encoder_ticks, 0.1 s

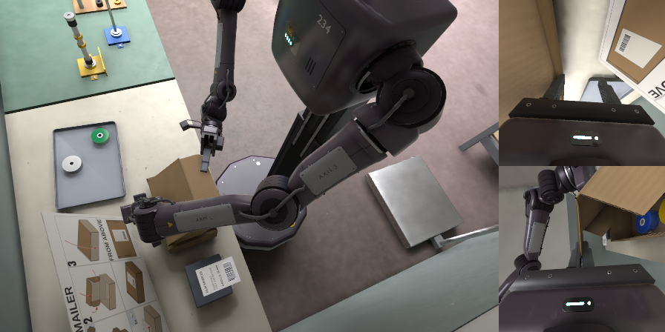R joints 4 39 -73 89 22 32 -64, 351 11 964, 54 84 0, 1 0 -100, 2. L joints 48 7 -63 35 -51 -12 -2, 562 11 860, 9 -42 -90, 99 -8 14, 65. Torso joints 931. Base. Camera 519 358 1819, -31 -32 -90, -88 45 15
2088,2496,1219,3056,2297,2415,1323,2,2589,2130,1328,2450,1465,1906,2022,65,931,0,0,2048

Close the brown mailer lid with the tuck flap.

2092,2445,1209,2960,2338,2509,1257,0,2585,2131,1326,2451,1467,1905,2021,65,930,0,0,2048
